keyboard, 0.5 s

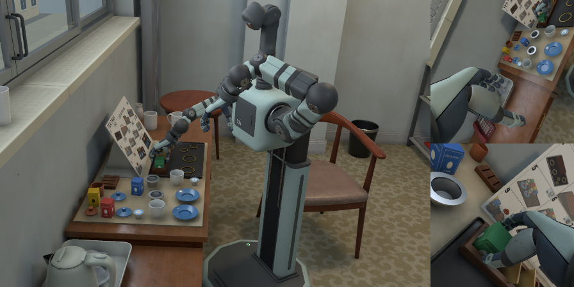R -225 982 1895, -2 100 -2, -100 -2 -1, 56, tips 13 5 105, 20 74 106, 5 73 105, -8 34 53. L 37 570 1352, 17 98 -6, 92 -18 -35, 70, tips 13 2 105, 17 -81 105, 3 -81 105, -11 -81 102. Base. Camera 1678, 2 42 91, 100 -4 0

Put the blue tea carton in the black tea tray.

R> r33
